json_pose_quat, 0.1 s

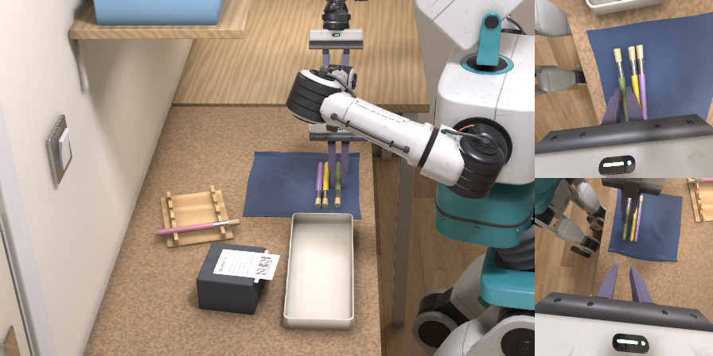R 445 -248 121, -12 41 -91, 96 27 0, 28. L 380 -53 15, 0 1 -100, 96 27 0, 13. Base. Camera -98 1606 1133, 31 -78 -54, -94 -34 -4
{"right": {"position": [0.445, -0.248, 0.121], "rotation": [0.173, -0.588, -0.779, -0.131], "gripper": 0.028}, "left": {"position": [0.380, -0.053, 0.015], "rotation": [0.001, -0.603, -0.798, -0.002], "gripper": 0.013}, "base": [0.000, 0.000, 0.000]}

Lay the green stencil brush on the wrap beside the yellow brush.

{"left": {"position": [0.383, -0.053, 0.014], "rotation": [0.001, -0.603, -0.798, -0.003], "gripper": 0.028}}
